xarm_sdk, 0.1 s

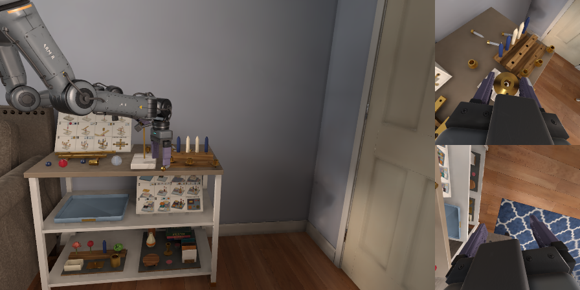R 533 -34 879, 0 0 -100, 0 -100 0, 94. L 610 331 964, 71 5 -70, 7 -100 0, 55. Base. Camera 51 -1058 1225, 58 78 -24, 81 -59 5
right.set_servo_cartesian([532.6, -33.7, 878.7, 180.0, 0.0, 0.0])
right.set_gripper_position(850)
left.set_servo_cartesian([609.7, 331.1, 963.9, 179.7, -45.3, 4.1])
left.set_gripper_position(500)
base.move(0.0, 0.0, 0.0)

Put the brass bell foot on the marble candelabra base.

right.set_servo_cartesian([532.9, -33.6, 879.1, 180.0, 0.0, 0.0])
left.set_servo_cartesian([609.7, 331.1, 958.9, 179.7, -45.3, 4.1])
left.set_gripper_position(398)
base.move(0.1, -0.1, 0.0)
